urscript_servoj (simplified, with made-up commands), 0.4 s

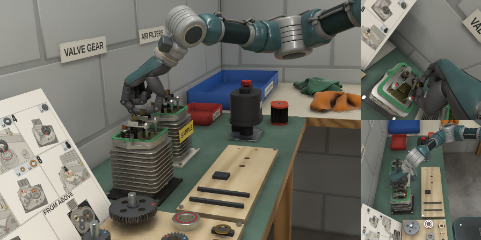R joints 65 35 -67 98 43 -76 50, 616 -57 994, 0 1 -100, 99 15 0, 2, tips 18 34 107, 18 58 109, 7 45 71, -10 41 64, -21 40 58. Torso joints 755. Base. Camera 176 746 1240, 38 -88 -28, -92 -39 -5
servoj([1.1323, 0.6031, -1.1689, 1.7135, 0.7456, -1.3196, 0.8697])
rq_move(250)
set_thumb([0.018, 0.034, 0.107])
set_index([0.018, 0.058, 0.109])
set_middle([0.007, 0.045, 0.071])
set_ring([-0.010, 0.041, 0.064])
set_little([-0.021, 0.040, 0.058])
set_torso([0.755])
set_base([0.000, 0.000, 0.0000])

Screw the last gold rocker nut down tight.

rq_move(236)
set_thumb([0.014, 0.031, 0.106])
set_index([0.022, 0.062, 0.108])
set_middle([0.007, 0.045, 0.070])
set_little([-0.022, 0.040, 0.058])
